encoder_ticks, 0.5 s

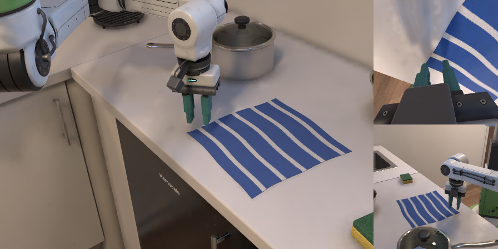R joints -7 88 92 122 -87 -89 -110, 535 -279 45, 0 0 -100, -10 -99 0, 28. Torso joints 400. Camera -340 -459 644, 80 19 -57, 18 -98 -8
1972,3045,3097,3440,1059,1033,797,28,400

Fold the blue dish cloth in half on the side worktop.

1964,3028,3137,3458,1096,1056,784,28,400
